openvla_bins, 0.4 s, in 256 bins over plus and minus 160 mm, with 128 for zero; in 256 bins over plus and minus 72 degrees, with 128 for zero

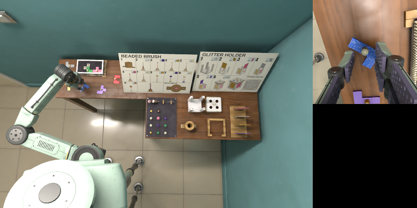R -470 -115 1281, -1 17 98, 17 -97 17, 30. Base. Camera 1296, 1 -18 -98

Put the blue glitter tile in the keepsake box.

128 130 136 128 128 128 63 128 128 128
